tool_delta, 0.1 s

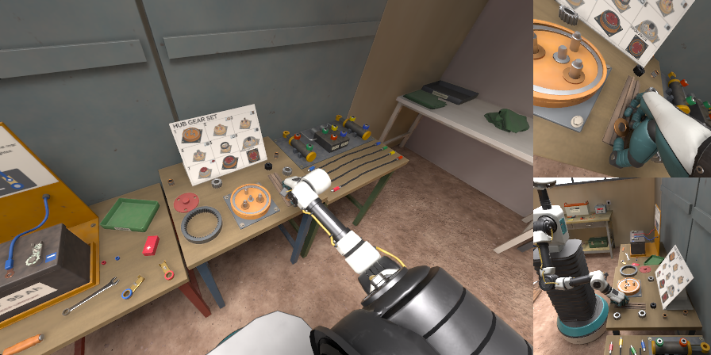R 115 656 521, -1 100 -1, -39 0 92, 26, tips 16 18 106, 16 75 108, 6 44 74, -10 40 66, -21 39 60. Base. Camera 662, 2 72 70, 100 -3 0

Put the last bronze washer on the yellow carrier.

R500500500500500500485t501511500i501488500m500500500r500500500l500500500 B500500500
